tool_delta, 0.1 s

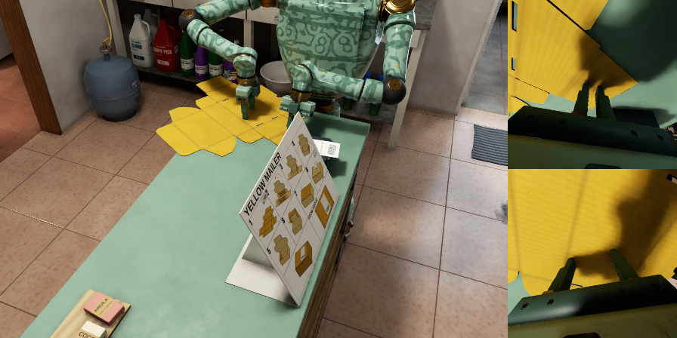R -9 934 1430, 6 100 -2, 34 0 94, 64. L 143 933 1293, -17 93 -31, 89 1 -46, 14. Base. Camera 950, 1 65 76, 100 -1 0

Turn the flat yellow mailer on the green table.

R471494505500499491500 L514528497496504492501 B500500500
